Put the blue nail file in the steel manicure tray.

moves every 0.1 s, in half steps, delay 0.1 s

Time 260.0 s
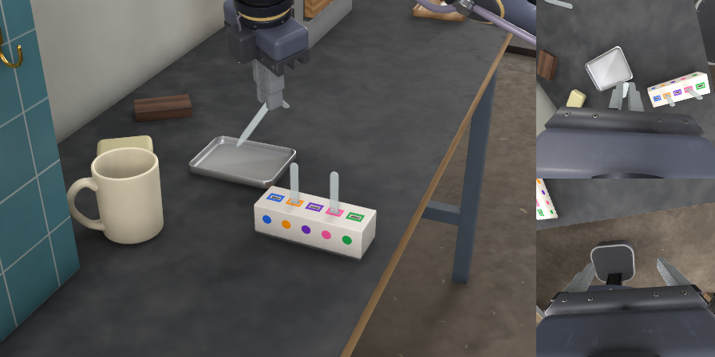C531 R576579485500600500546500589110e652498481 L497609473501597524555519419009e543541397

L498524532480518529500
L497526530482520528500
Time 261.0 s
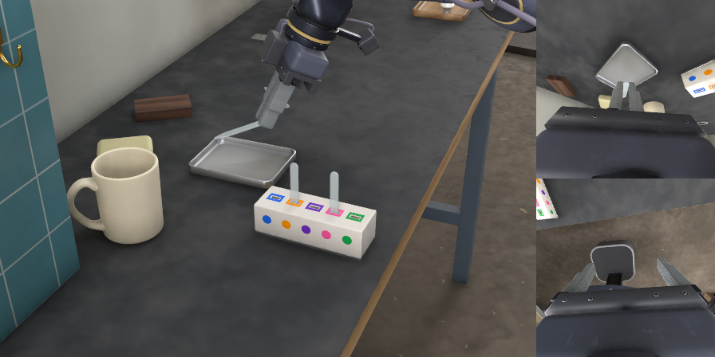C531 R576579485500600500546500589110e652498481 L494625489453588497515505401009e559554424

L498514504492508514500
L500506500
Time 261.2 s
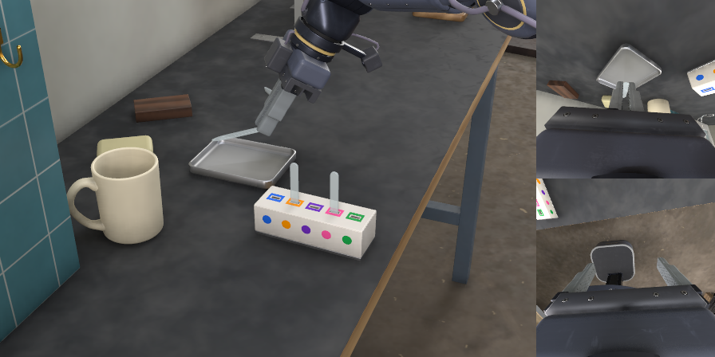C531 R576579485500600500546500589110e652498481 L494627489448585496511502401009e560555425

L501500497499502503500
L501498497
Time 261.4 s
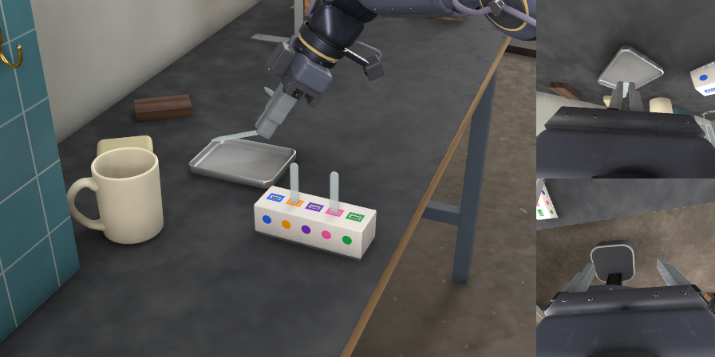C531 R576579485500600500546500589110e652498481 L494628490445584495510501400009e560556426

hold
L501500497
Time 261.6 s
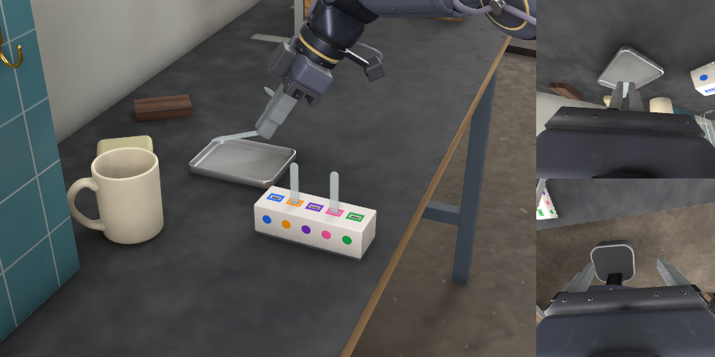C531 R576579485500600500546500589110e652498481 L494628490445583495509501400009e560556426

L500516496
L499532494
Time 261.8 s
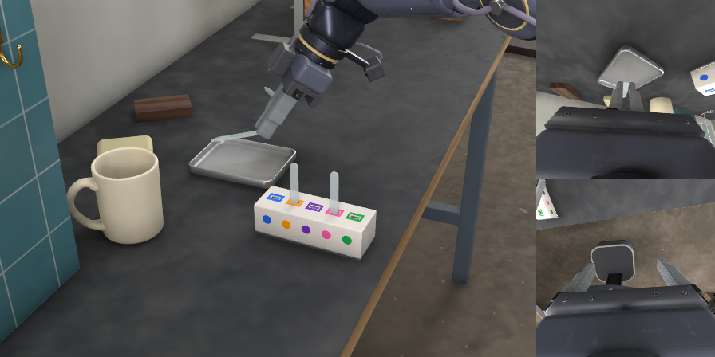C531 R576579485500600500546500589110e652498481 L494628490445583496509501400009e560556426

L496538493499498498500
L499534494
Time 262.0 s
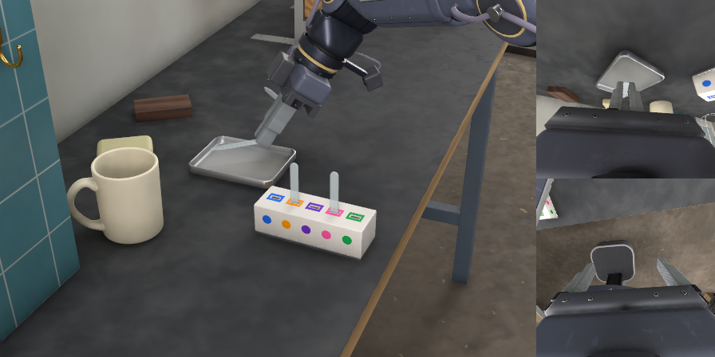C531 R576579485500600500546500589110e652498481 L493632489445584495509500400009e560558426

L500526496500500500500
L501516497
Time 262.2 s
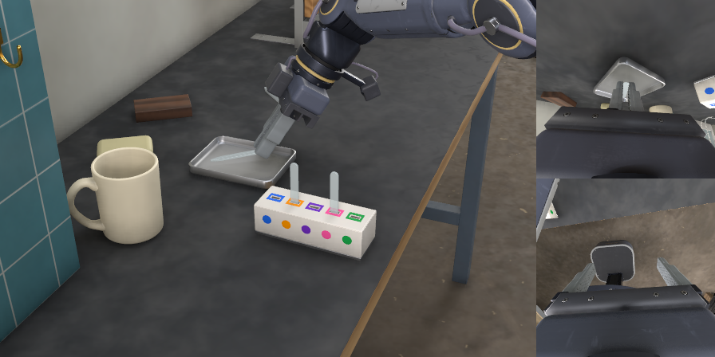C531 R576579485500600500546500589110e652498481 L493637489446584494510500400009e560561427

hold
hold
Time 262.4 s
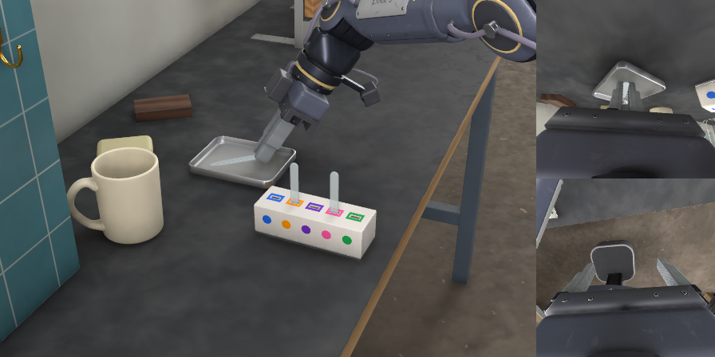C531 R577579485500600500546500589110e652498481 L493637489445584495510500400009e560562427

hold
L503502498499500498510
hold
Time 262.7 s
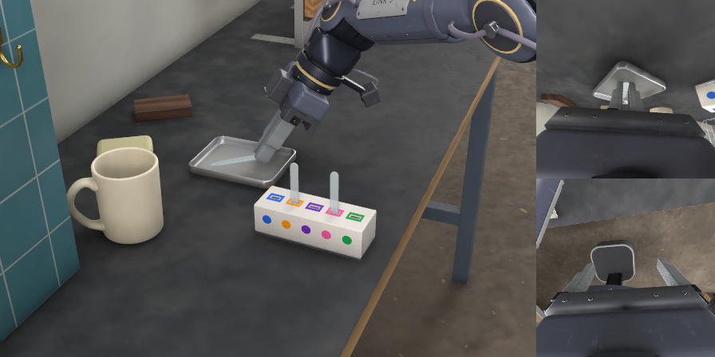C531 R576579485500600500546500589110e652498481 L493637489445583494510500400009e560562427

hold
L502500496502500499500
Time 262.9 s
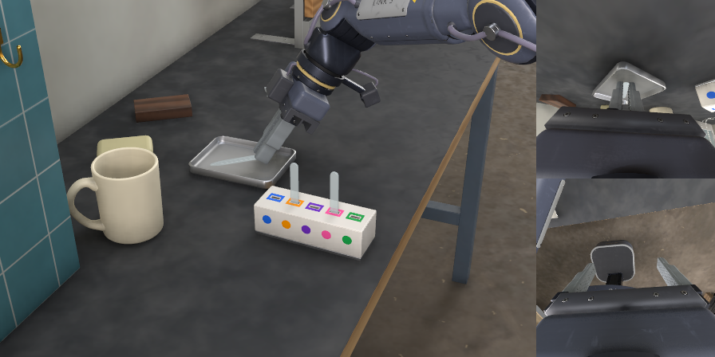C531 R576579485500600500546500589110e652498481 L493638489445584494510499400019e560563427

hold
hold
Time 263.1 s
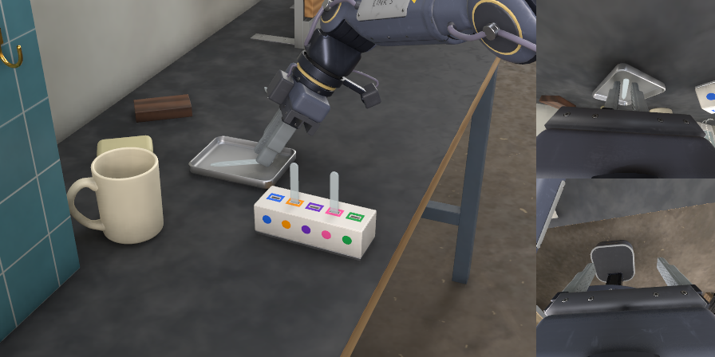C531 R576579485500600500546500589110e652498481 L493638489445584494510500400019e560562427

L503488498
L504468500
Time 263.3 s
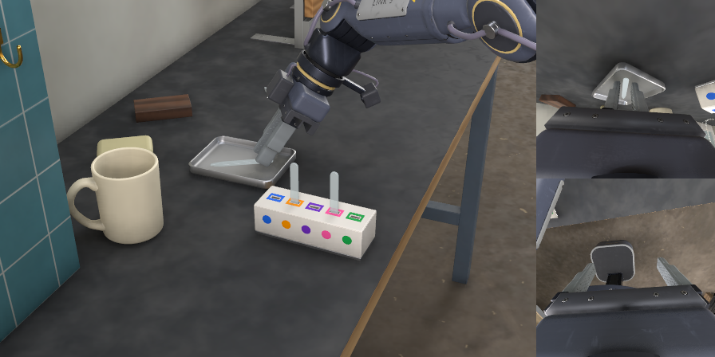C531 R576579485500600500546500589110e652498481 L493637489446584494510500400019e560561427

L512444500500500500525
L518424498
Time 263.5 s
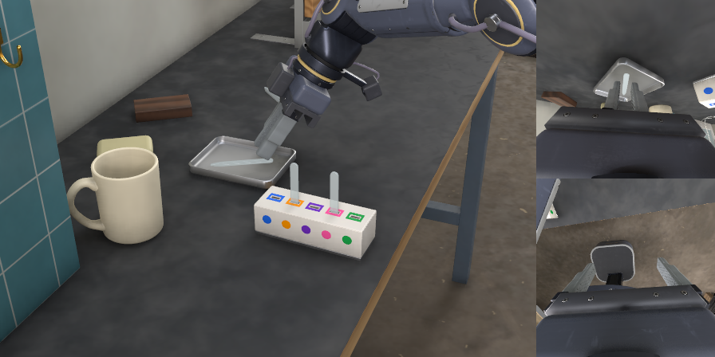C531 R576579485500600500546500589110e652498481 L494634489446584495510500400019e560560427

L525412499500500500540
L531408500500500500540
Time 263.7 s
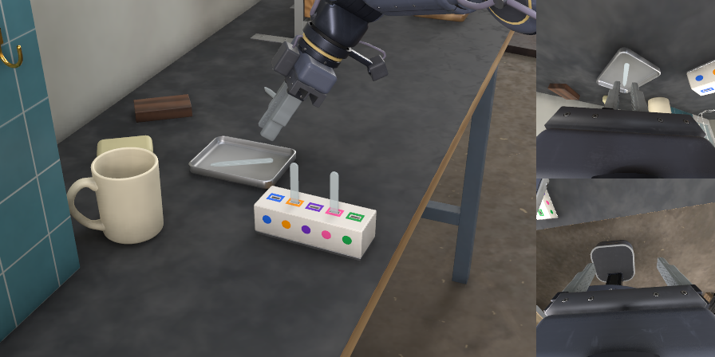C531 R576579485500600500546500589110e652498481 L496625489445584494510500400023e561554426

L531420500500500500540
L523442500500500500540
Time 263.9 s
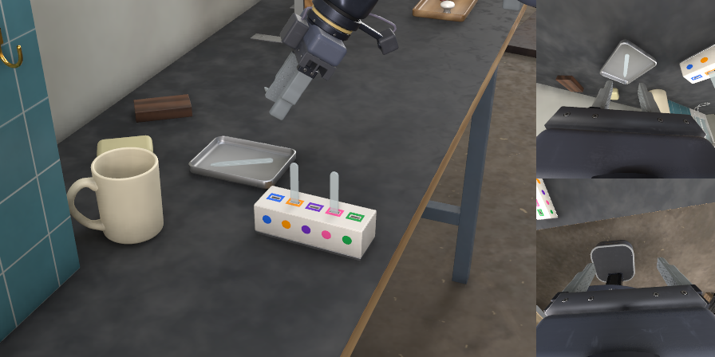C531 R577579485500600500546500589110e652498481 L499616490445584495510500400052e563548424

L513466499500500500540
L503486498500500500540
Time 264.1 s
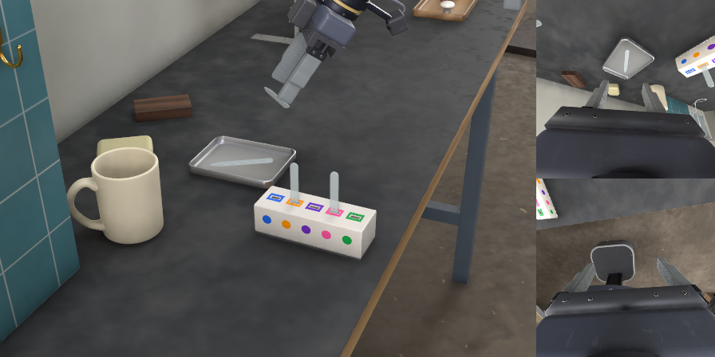C531 R577579485500600500546500589110e652498481 L501611490445584495509500400059e564543423

L501496497500500500540
L501498497500500500540
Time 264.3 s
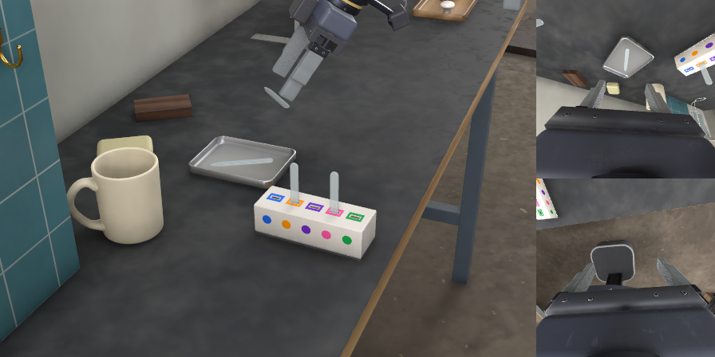C531 R576579485500600500546500589110e652498481 L501610490445584495509500400078e565543423

hold
hold
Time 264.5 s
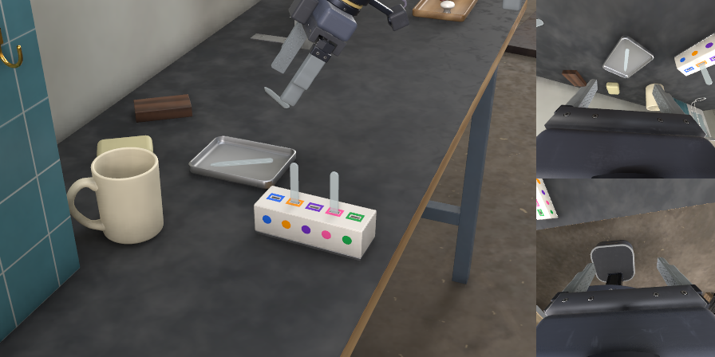C531 R576579485500600500546500589110e652498481 L501610490445584495510500400106e565543423

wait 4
L500498496
hold
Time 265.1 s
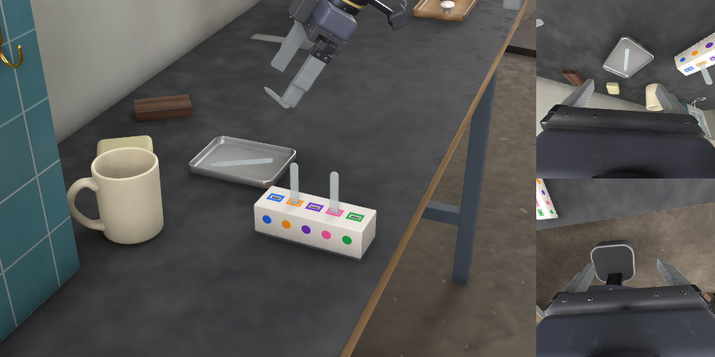C531 R576579485500600500546500589110e652498481 L501610490445584495509500400110e565543423

hold
hold
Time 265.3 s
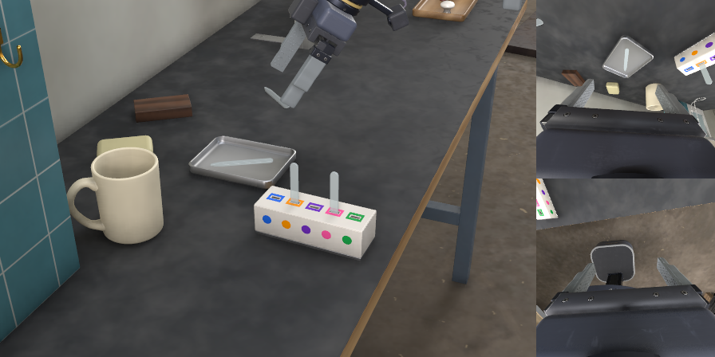C531 R576579485500600500546500589110e652498481 L501610490445584495509500400110e564542423

hold
hold
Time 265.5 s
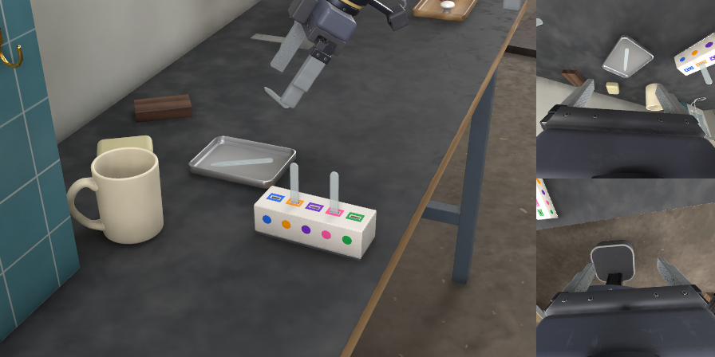C531 R576579485500600500546500589110e652498481 L501610490445584495509500400110e564542423

hold
hold
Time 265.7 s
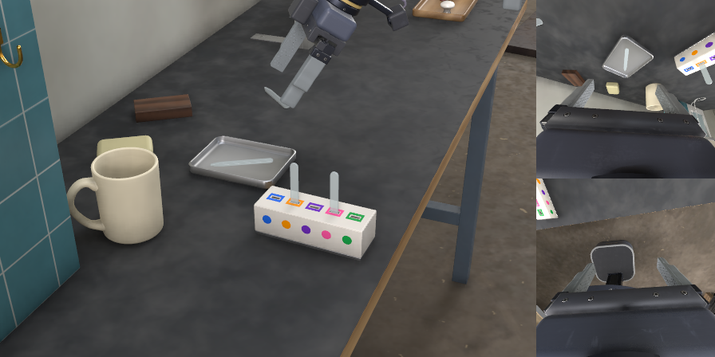C531 R576579485500600500546500589110e652498481 L501610490445584495509500400110e564542423

hold
hold
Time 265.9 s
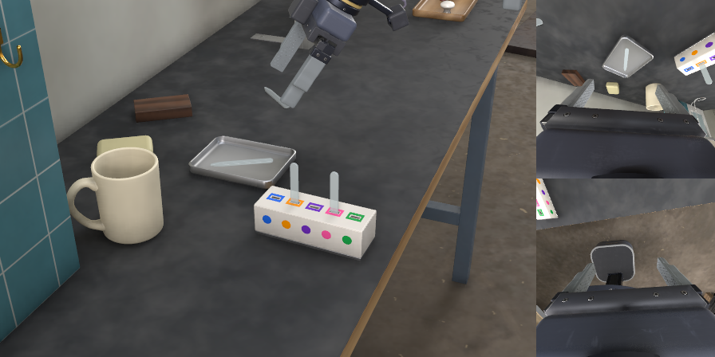C531 R576579485500600500546500589110e652498481 L501610490445584495509500400110e564542423

hold
hold
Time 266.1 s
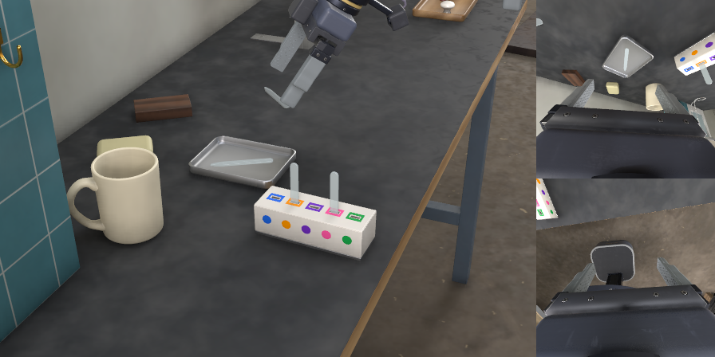C531 R576579485500600500546500589110e652498481 L501610490445584495509500400110e564542423

done
